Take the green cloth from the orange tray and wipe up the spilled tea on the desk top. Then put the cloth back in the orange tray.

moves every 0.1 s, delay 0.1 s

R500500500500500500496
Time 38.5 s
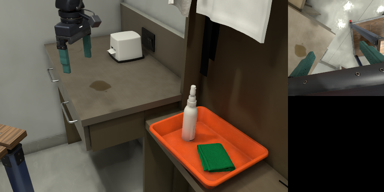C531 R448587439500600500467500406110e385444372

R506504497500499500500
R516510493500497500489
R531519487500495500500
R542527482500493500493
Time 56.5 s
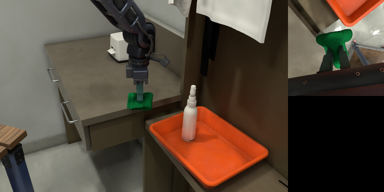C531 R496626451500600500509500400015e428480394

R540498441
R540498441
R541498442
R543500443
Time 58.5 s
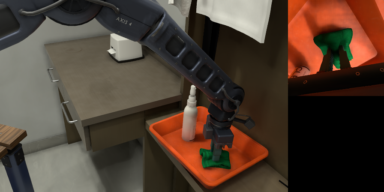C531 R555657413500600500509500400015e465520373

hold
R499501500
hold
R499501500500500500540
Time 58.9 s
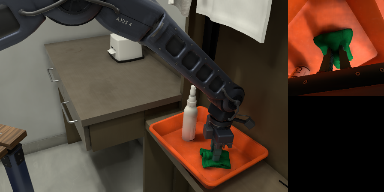C531 R555657413500600500509500400015e465520373

hold
hold
hold
hold
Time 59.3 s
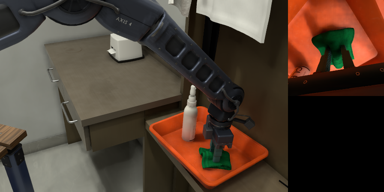C531 R555657413500600500509500400036e465520373

R500500500
hold
hold
R500494500
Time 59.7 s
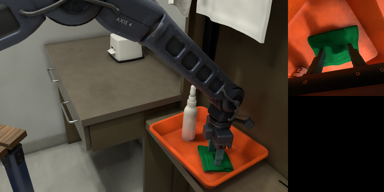C531 R555657413500600500509500400055e465520373

R500483500
R498468499
R494455497
R486450492
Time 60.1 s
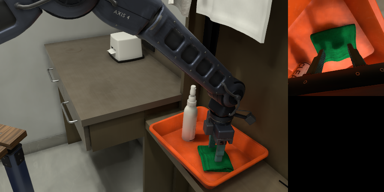C531 R554651412500600500509500400055e464517373

R477450486
R468457479
R460465474
R455473472
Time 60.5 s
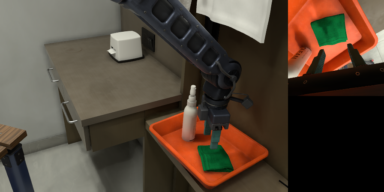C531 R547635408501600500509500400055e457501369

R453478471
R457482474
R465486479
R477490486
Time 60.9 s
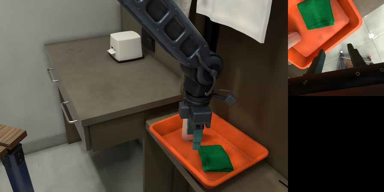C531 R532627398501600500509500400055e448484363

R488495492
hold
hold
hold
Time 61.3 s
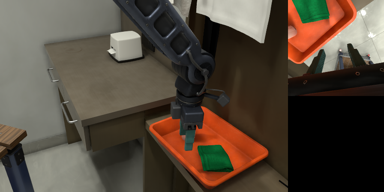C531 R527626396500600500509500400055e444479361

hold
hold
hold
hold
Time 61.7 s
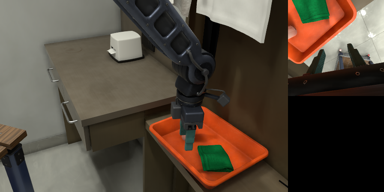C531 R527626396500600500509500400055e444479361

hold
hold
hold
hold
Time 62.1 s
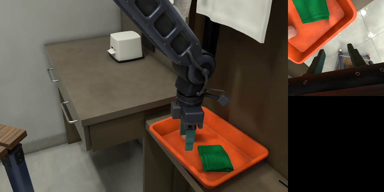C531 R527626396500600500509500400055e444479361

hold
hold
hold
hold
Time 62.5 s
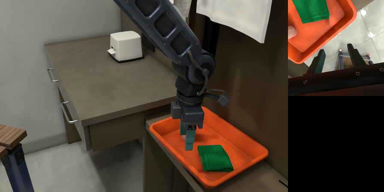C531 R527626396500600500509500400055e444479361

done
